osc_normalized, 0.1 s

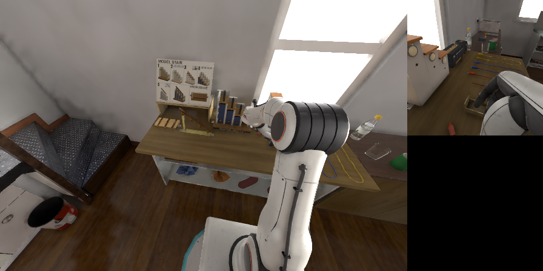R 730 -107 94, 50 -3 -87, -6 -100 -1, 43, tips 22 22 176, 22 110 178, 9 62 105, -14 57 93, -30 56 85. Base. Camera 22 171 718, 69 12 -71, 18 -98 0

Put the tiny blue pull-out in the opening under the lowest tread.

[-0.048, -0.144, -0.026, -0.004, 0.006, -0.012, 0.38, 0.000, 0.000, 0.000, 0.000, 0.000, 0.000, 0.000, 0.000, 0.000, 0.000, 0.000, 0.000, 0.000, 0.000, 0.000, 0.000, 0.000, 0.000]
